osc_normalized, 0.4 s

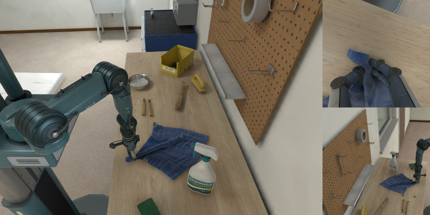R 340 136 14, -1 0 -100, -42 91 0, 0, tips 0 -21 120, 10 -8 120, -10 -7 120. Camera 492 -466 851, -1 75 -67, 100 1 -1

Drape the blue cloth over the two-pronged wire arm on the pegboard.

[0.034, 0.000, 0.131, 0.000, 0.000, 0.000, 1.00, 0.000, 0.000, 0.000, 0.000, 0.000, 0.000, 0.000, 0.000, 0.000]
